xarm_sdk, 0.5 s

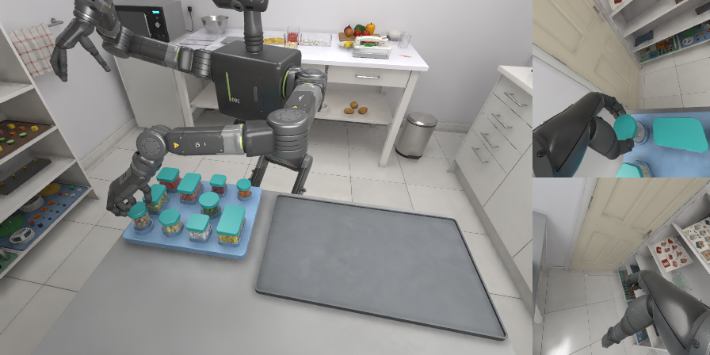R 413 -338 370, 0 0 -100, 94 -34 0, 96, tips 15 -12 123, 21 106 124, 4 106 125, -13 107 122, -28 104 102. L 582 -30 112, 0 0 -100, -78 62 1, 45, tips 16 -17 124, 24 -76 125, 7 -77 125, -10 -43 56, -22 -42 51. Base. Camera 832 528 644, -66 -39 -65, -51 86 0
right.set_servo_cartesian([412.9, -337.8, 369.6, -179.9, -0.1, 69.9])
right.set_gripper_position(850)
right.move_thumb(15.0, -12.0, 123.1)
right.move_index(21.1, 105.7, 124.2)
right.move_middle(4.0, 106.3, 125.3)
right.move_ring(-12.5, 106.7, 121.6)
right.move_little(-28.1, 104.4, 102.2)
left.set_servo_cartesian([582.2, -29.6, 111.7, 179.7, 0.0, -128.5])
left.set_gripper_position(395)
left.move_thumb(15.7, -16.6, 124.2)
left.move_index(23.9, -75.8, 125.3)
left.move_middle(6.9, -76.7, 125.0)
left.move_ring(-9.8, -42.7, 55.9)
left.move_little(-21.6, -41.5, 51.0)
base.move(0.0, 0.0, 0.0)

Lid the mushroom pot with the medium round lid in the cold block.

right.set_servo_cartesian([412.9, -338.1, 369.6, -179.9, -0.1, 69.9])
right.move_thumb(14.9, -12.0, 123.1)
left.set_servo_cartesian([583.8, -29.5, 101.3, 179.7, -0.1, -128.5])
left.set_gripper_position(261)
left.move_thumb(19.4, -52.7, 113.2)
left.move_index(21.4, -56.3, 120.9)
left.move_middle(6.5, -59.9, 119.9)
left.move_ring(-9.9, -43.0, 55.8)
left.move_little(-21.2, -41.5, 50.9)
